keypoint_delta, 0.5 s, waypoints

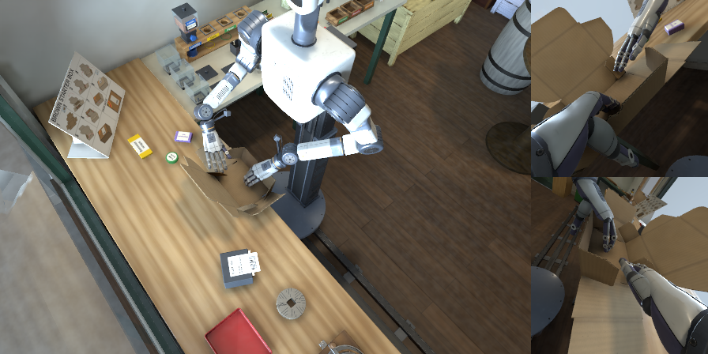R -188 1422 949, 10 99 -9, 28 -12 -95, 28, tips 55 104 75, 26 141 101, 6 153 102, -18 145 97, -40 124 83. L -14 1434 850, -18 98 6, 93 15 32, 96, tips 15 11 123, 21 -102 125, 4 -104 126, -12 -104 122, -28 -101 104. Base. Camera 2244, 1 86 51, 100 -2 0

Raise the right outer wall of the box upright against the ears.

R433504529496499502515499510t500500500i500503496m499499501r500500499l501500500 L497513497503493503524510510t500500500i500499500m499509502r500500500l500500500 B500500500
